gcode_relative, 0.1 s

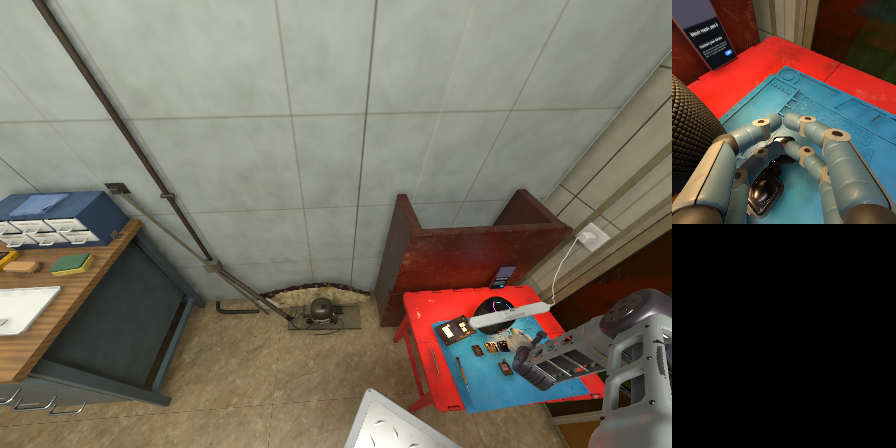R 850 -240 44, 74 -21 -64, -27 -96 0, 0, tips 18 -9 146, 18 7 147, -18 8 147, -18 -8 147. Base. Camera 239 230 965, 61 35 -71, 50 -87 0

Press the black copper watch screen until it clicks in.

G91 G1 X0.1 Y-0.1 Z-2.9 A0.0 B0.0 C0.0 S0.6
M100 (thumb) 0.0 1.2 0.0
